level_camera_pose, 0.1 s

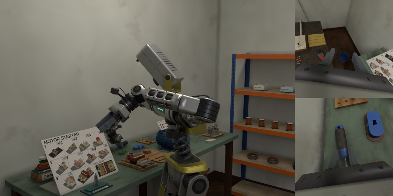R -210 692 2297, 36 76 54, 83 0 -56, 25. L -187 296 1232, -74 61 -27, -34 0 94, 56. Base. Camera 717, 0 14 99, 100 0 0
R448673824536576554583500444025 L453574558426561473466500594056 B500500500

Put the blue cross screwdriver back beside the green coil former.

R447674824536576554583500444000
